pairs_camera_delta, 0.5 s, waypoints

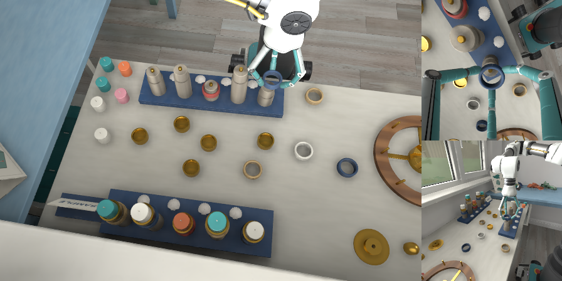R 157 -159 766, 3 39 92, 92 -37 12, 45, tips 0 -29 199, 25 14 199, -26 15 199. Base. Camera 779, -3 -38 -92

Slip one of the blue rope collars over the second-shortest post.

position x=-4 y=+5 z=+12 rotation rx=+0.2 ry=-0.2 rz=+0.6 grip=-15 thumb thumb_x=+0 thumb_y=+12 thumb_z=-3 index index_x=-15 index_y=-8 index_z=-4 middle middle_x=+15 middle_y=-10 middle_z=-5 | base forward=+0 left=+0 turn_left=+0.0
